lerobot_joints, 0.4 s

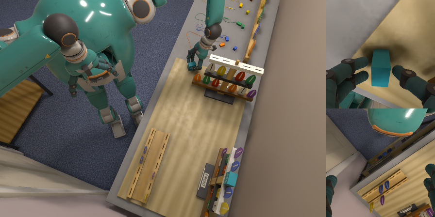R joints 123 45 -60 118 124 -97 4, 263 -15 380, 0 0 -100, -19 98 0, 126, tips 0 -75 146, 12 74 147, -12 74 147. L joints 51 124 -98 130 -67 31 -14, 153 445 45, -3 -27 -96, 99 -13 0, 35, tips 0 26 146, 12 -26 147, -12 -26 147. Torso joints 469. Base. Camera 664 57 985, -34 15 -93, 41 91 -1
{"right_j1.pos": 123.3, "right_j2.pos": 45.2, "right_j3.pos": -60.1, "right_j4.pos": 117.6, "right_j5.pos": 124.2, "right_j6.pos": -96.9, "right_j7.pos": 4.4, "right_grip.pos": 100, "right_thumb_x.pos": 0.0, "right_thumb_y.pos": -74.9, "right_thumb_z.pos": 145.6, "right_index_x.pos": 11.5, "right_index_y.pos": 73.6, "right_index_z.pos": 146.7, "right_middle_x.pos": -11.5, "right_middle_y.pos": 73.6, "right_middle_z.pos": 146.7, "left_j1.pos": 51.4, "left_j2.pos": 124.0, "left_j3.pos": -97.5, "left_j4.pos": 129.6, "left_j5.pos": -66.8, "left_j6.pos": 31.4, "left_j7.pos": -13.5, "left_grip.pos": 28, "left_thumb_x.pos": 0.0, "left_thumb_y.pos": 26.0, "left_thumb_z.pos": 145.7, "left_index_x.pos": 11.5, "left_index_y.pos": -26.1, "left_index_z.pos": 146.8, "left_middle_x.pos": -11.5, "left_middle_y.pos": -25.7, "left_middle_z.pos": 146.5, "t1.pos": 468.8, "forward.pos": 0.0, "left.pos": 0.0, "turn_left.pos": 0.0}

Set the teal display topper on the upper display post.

{"right_j1.pos": 123.3, "right_j2.pos": 45.2, "right_j3.pos": -60.1, "right_j4.pos": 117.6, "right_j5.pos": 124.2, "right_j6.pos": -96.9, "right_j7.pos": 4.4, "right_grip.pos": 100, "right_thumb_x.pos": 0.0, "right_thumb_y.pos": -74.9, "right_thumb_z.pos": 145.6, "right_index_x.pos": 11.5, "right_index_y.pos": 73.6, "right_index_z.pos": 146.8, "right_middle_x.pos": -11.5, "right_middle_y.pos": 73.6, "right_middle_z.pos": 146.8, "left_j1.pos": 51.0, "left_j2.pos": 123.3, "left_j3.pos": -97.6, "left_j4.pos": 129.3, "left_j5.pos": -67.4, "left_j6.pos": 30.7, "left_j7.pos": -13.0, "left_grip.pos": 13, "left_thumb_x.pos": 0.0, "left_thumb_y.pos": 15.6, "left_thumb_z.pos": 145.7, "left_index_x.pos": 11.5, "left_index_y.pos": -17.5, "left_index_z.pos": 146.8, "left_middle_x.pos": -11.5, "left_middle_y.pos": -17.1, "left_middle_z.pos": 146.5, "t1.pos": 468.8, "forward.pos": 0.0, "left.pos": -0.1, "turn_left.pos": 0.0}
